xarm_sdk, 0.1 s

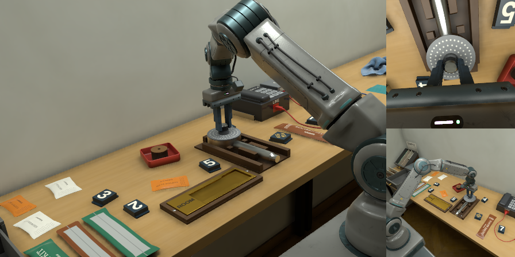R 662 -153 73, 0 0 -100, 6 100 0, 27. Camera -254 667 571, 74 -56 -38, -63 -77 -8
arm.set_servo_cartesian([662.0, -152.6, 73.0, -179.8, 0.0, 176.4])
arm.set_gripper_position(209)

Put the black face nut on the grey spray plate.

arm.set_servo_cartesian([662.1, -151.6, 72.9, -179.8, 0.0, 176.9])
arm.set_gripper_position(325)
